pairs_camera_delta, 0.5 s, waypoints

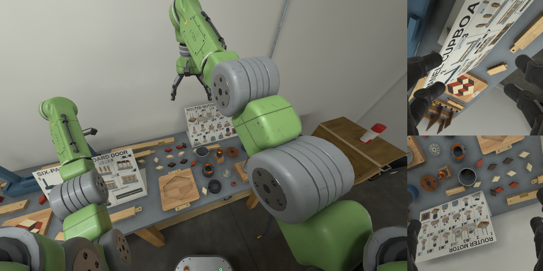R -49 -164 572, 0 71 71, -100 0 0, 126, tips 18 -74 147, 18 74 147, -18 74 147, -18 -74 147. L -549 106 621, -25 77 59, 77 53 -36, 77, tips 18 50 147, 18 -43 147, -18 -43 147, -18 43 147. Base. Head 0 45. Camera 834, 0 -71 -71

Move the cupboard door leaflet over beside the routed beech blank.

R: position x=+2 y=+0 z=+1 rotation rx=-0.1 ry=+0.0 rz=+0.0 | L: position x=-12 y=-16 z=+49 rotation rx=-17.8 ry=+24.9 rz=+12.0 grip=-21 thumb thumb_x=+0 thumb_y=-9 thumb_z=-1 index index_x=+0 index_y=+12 index_z=-1 middle middle_x=+0 middle_y=+12 middle_z=-1 ring ring_x=+0 ring_y=-12 ring_z=-1 | base forward=+0 left=+0 turn_left=+0.0
